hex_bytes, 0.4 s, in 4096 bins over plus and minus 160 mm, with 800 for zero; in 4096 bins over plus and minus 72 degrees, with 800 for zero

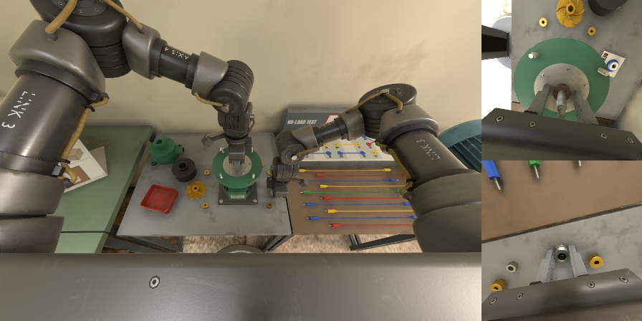R 146 653 286, 0 100 0, 0 0 -100, 28. L -12 469 322, 0 100 0, -1 0 100, 45. Base. Head 0 55. Camera 668, 0 82 57, 100 0 0

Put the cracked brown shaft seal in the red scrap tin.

8008008008008008009F0800800800800800800C2A800800800800800
